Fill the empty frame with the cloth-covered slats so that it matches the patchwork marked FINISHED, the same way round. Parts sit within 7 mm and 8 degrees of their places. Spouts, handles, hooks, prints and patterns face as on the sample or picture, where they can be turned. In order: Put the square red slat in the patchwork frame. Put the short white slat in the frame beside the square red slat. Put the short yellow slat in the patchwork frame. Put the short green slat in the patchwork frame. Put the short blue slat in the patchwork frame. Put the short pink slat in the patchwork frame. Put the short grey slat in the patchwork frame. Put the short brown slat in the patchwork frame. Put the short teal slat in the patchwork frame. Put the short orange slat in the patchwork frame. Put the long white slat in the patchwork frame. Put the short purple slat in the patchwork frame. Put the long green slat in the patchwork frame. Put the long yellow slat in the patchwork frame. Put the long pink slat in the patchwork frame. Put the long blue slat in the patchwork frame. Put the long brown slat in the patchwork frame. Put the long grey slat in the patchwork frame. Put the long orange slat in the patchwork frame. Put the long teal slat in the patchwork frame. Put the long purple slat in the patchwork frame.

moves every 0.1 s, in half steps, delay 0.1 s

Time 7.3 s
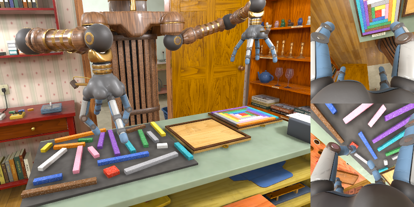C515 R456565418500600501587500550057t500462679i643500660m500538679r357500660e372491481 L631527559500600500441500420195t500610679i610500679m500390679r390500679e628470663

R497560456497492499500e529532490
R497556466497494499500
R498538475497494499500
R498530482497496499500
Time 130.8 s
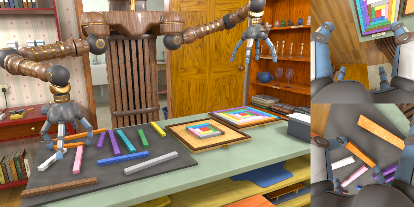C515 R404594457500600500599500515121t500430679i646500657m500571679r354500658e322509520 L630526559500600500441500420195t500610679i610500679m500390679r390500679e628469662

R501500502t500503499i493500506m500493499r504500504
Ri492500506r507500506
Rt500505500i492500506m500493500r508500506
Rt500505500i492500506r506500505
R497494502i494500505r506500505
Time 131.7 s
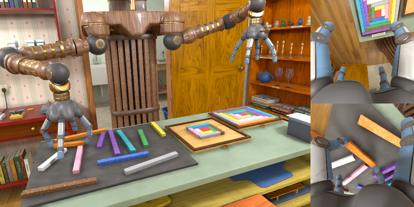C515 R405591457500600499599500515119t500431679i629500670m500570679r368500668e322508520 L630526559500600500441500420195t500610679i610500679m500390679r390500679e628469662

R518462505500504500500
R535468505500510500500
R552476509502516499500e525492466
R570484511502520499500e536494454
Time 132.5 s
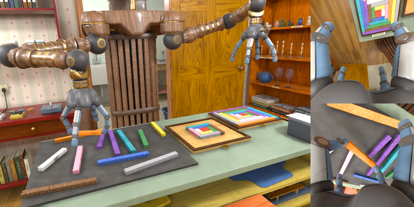C515 R427581460500600500600500493119t500431679i627500672m500569679r370500670e333505506 L630526559500600500441500420195t500610679i610500679m500390679r390500679e628468662

R601496514499528498500
R599498515502528499500
R599498515502528499500
R599500515499530498500e583512451
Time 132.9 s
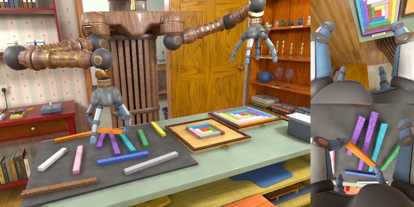C515 R449581463500600500596500471119t500431679i627500672m500569679r370500670e349507493 L631526559500600500441500420195t500610679i610500679m500390679r390500679e628469663

R599500515499528498500e591506453
R599498515499528498500e592506457
R599498515499528498500e591508463
R599498515499528498500e594512468
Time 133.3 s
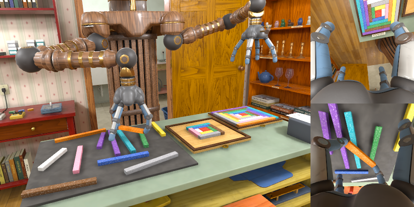C515 R471581466499600500587501451119t500431679i627500672m500569679r370500670e369509483 L631526559500600500441500420195t500610679i610500679m500390679r390500679e628469663

R599498515501528497500e595510472
R598500513501528497500e598510477
R598500513499528498500e599508482
R597502515499528498500e599506486
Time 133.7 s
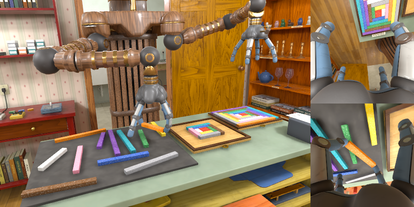C515 R494581469500600500574501433119t500431679i627500672m500569679r370500670e390511477 L631526559500600500441500420195t500610679i610500679m500390679r390500679e628469663

R594504514499528498500e595506491
R585506512499528498500e587510497
R575508512499528498500e580512501
R566510511499528498500e570510504
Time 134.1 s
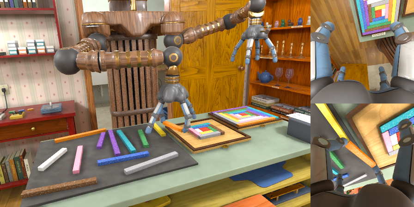C515 R515583471499600500557501418119t500431679i627500672m500569679r370500670e411512475 L631526559500600500441500420195t500610679i610500679m500390679r390500679e628469663

R554512509499524498500e557512505
R541510506498520497500e547510505
R529508504498516497500
R519506504499510498500
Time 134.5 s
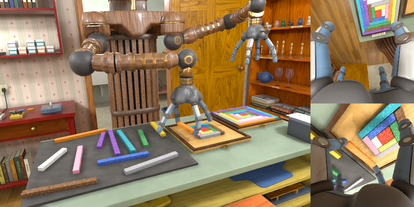C515 R528585473499600500541500409119t500431679i627500672m500569679r370500670e424514476 L631526559500600500441500420195t500610679i610500679m500390679r390500679e628469663

R512502504
R507500503499502498500
hold
hold
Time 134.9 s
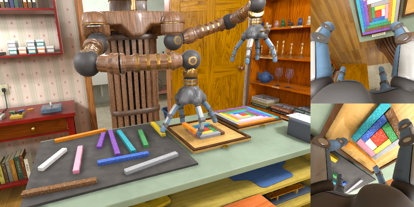C515 R532586474500600500536500407119t500431679i627500672m500569679r370500670e427514476 L631526559500600500441500420195t500610679i610500679m500390679r390500679e628469663

R496498501
hold
hold
hold
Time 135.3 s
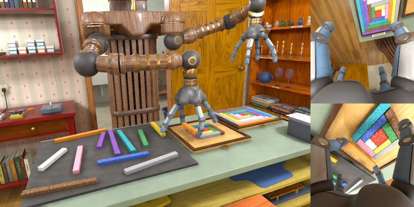C515 R532587474500600499536499407119t500431679i627500672m500569679r370500670e427515476 L631526559500600500441500420195t500610679i610500679m500390679r390500679e628469663

hold
R496498501
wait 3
R497506502
R497514502
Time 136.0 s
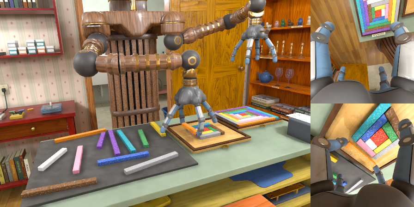C515 R531587474500600499536499407119t500431679i627500672m500569679r370500670e426515476 L631526559500600500441500420195t500610679i610500679m500390679r390500679e628469663

R497518502501502502500
R497518502
R499514503
R499510503
